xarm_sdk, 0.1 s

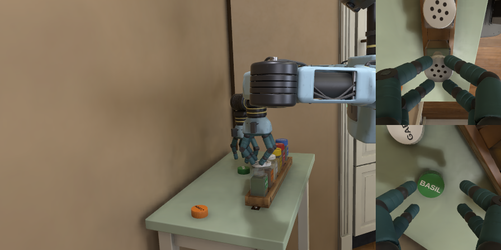R 477 -180 68, -2 0 -100, -71 70 1, 55, tips 18 -36 131, 19 35 131, -19 35 131, -19 -36 131. L 385 87 138, 0 0 -100, -99 10 0, 13, tips 20 15 129, 19 -15 129, -19 -13 129, -19 14 129. Base. Camera 242 1046 420, 35 -92 -17, -94 -34 -7
right.set_servo_cartesian([476.5, -179.8, 67.7, 179.2, -0.5, -134.8])
right.set_gripper_position(417)
right.move_thumb(18.4, -35.6, 131.0)
right.move_index(18.6, 35.5, 131.1)
right.move_middle(-18.6, 35.4, 131.1)
right.move_ring(-18.6, -35.9, 130.8)
left.set_servo_cartesian([385.2, 87.0, 138.1, 179.9, 0.3, -96.0])
left.set_gripper_position(102)
left.move_thumb(19.8, 14.5, 129.3)
left.move_index(18.6, -15.2, 129.4)
left.move_middle(-18.6, -12.8, 129.1)
left.move_ring(-18.6, 13.7, 129.0)
base.move(0.0, 0.0, 0.0)

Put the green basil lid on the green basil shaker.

right.set_servo_cartesian([484.9, -189.2, 51.8, 179.9, 0.0, -126.1])
right.set_gripper_position(420)
right.move_thumb(18.4, -36.1, 130.7)
right.move_index(18.6, 36.4, 131.0)
right.move_middle(-18.6, 35.6, 131.0)
right.move_ring(-18.6, -36.8, 130.9)
left.set_servo_cartesian([385.2, 86.9, 137.7, 180.0, 0.1, -96.0])
left.set_gripper_position(0)
left.move_thumb(18.7, 4.3, 125.5)
left.move_index(18.6, 2.8, 121.4)
left.move_middle(-18.6, 4.8, 120.8)
left.move_ring(-18.6, -4.0, 120.7)
base.move(0.0, 0.1, 0.0)
